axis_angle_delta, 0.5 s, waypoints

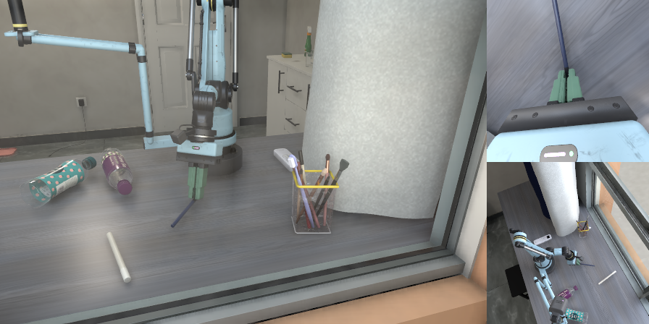R 227 -99 36, 28 -18 -94, -55 -83 0, 7. Camera 1007 -220 460, -88 27 -40, 29 96 0

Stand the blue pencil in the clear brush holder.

position: 4.3 7.1 8.7; rotation: 0.54 -0.19 -0.82 33.7; gripper: 0.0
